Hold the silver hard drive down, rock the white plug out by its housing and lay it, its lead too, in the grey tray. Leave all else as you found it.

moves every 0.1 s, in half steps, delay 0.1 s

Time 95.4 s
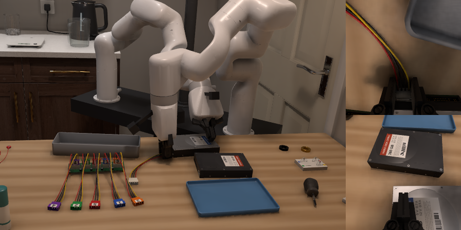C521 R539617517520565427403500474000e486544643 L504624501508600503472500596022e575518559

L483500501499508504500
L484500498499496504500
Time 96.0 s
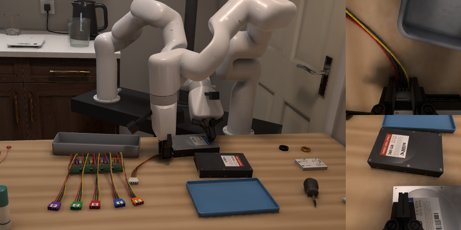C521 R539617517520565427403500474000e486544643 L504624502508600502473500596022e575518559

L485500496499494504500
L485500496499490504500
L487500496499496504500
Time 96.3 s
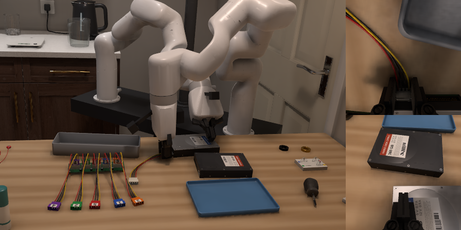C521 R539617517520565427403500474000e486544643 L504624501508600503471500596022e575518559

L485500500499508504500
L485500502499516504500
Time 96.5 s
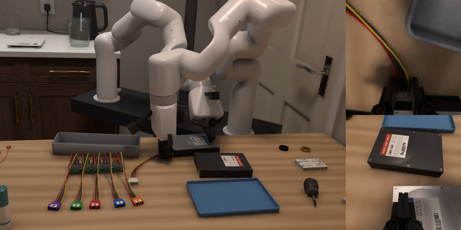C521 R539617517520565427403500474000e486544643 L504624501508600503470500595022e575518559

L484500504499518504500
L483500501499508504500
